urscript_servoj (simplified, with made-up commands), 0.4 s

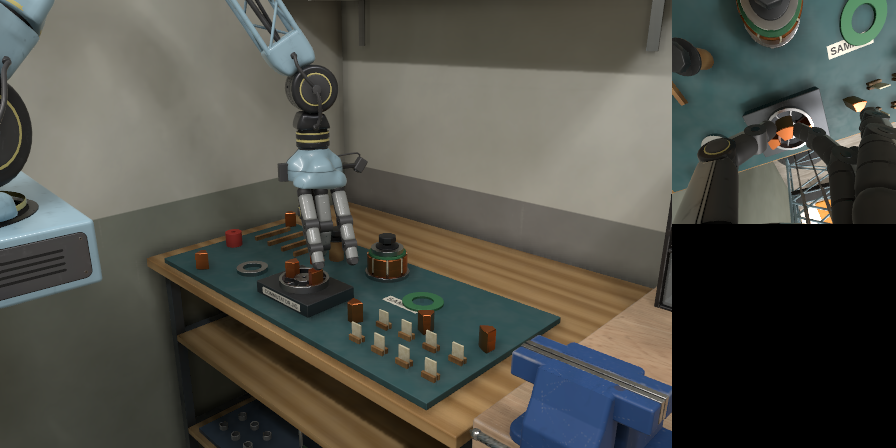R joints -30 38 -32 121 32 32 84, 599 21 108, -4 -5 -100, -34 -94 6, 19, tips 0 -22 176, 30 106 172, 0 20 178, -30 106 172. Torso joints 588. Camera -25 -826 497, 59 74 -32, 78 -63 -3
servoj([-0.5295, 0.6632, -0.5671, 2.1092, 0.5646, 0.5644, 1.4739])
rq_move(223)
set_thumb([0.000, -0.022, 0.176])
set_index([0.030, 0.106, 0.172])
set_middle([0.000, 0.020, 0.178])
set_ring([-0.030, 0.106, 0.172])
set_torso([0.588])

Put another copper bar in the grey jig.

servoj([-0.5111, 0.6923, -0.5432, 2.1056, 0.5861, 0.5421, 1.4621])
rq_move(248)
set_thumb([0.000, -0.012, 0.172])
set_index([0.030, 0.105, 0.172])
set_middle([0.000, 0.005, 0.172])
set_ring([-0.030, 0.105, 0.172])
